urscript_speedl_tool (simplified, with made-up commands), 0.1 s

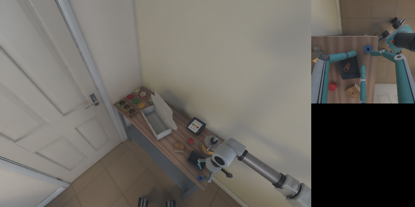R 314 874 206, 0 100 0, -96 0 -27, 46, tips 0 -29 200, 26 15 199, -25 14 200. Base. Camera 975, 0 73 68, 100 1 0

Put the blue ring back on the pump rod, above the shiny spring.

speedl(in_tool([0.021, 0.021, 0.124, 0.00, 0.00, 0.00]), a=5)
rq_move(188)
set_thumb([0.000, 0.000, 0.000])
set_index([0.000, 0.000, 0.000])
set_middle([0.000, 0.000, 0.000])
set_base([0.000, 0.000, 0.00])
